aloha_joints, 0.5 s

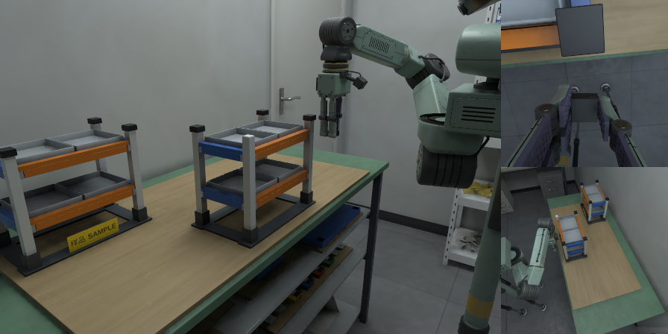R joints 72 116 -49 123 135 -105 73, 505 13 252, 0 0 -100, -11 -99 0, 26. Torso joints 613. Base. Camera 109 910 461, 57 -76 -31, -80 -60 -1
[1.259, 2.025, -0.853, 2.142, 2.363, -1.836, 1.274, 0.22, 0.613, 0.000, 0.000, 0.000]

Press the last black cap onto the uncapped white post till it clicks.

[0.803, 2.116, -0.933, 1.866, 2.328, -1.913, 1.433, 0.14, 0.612, 0.000, 0.000, 0.000]
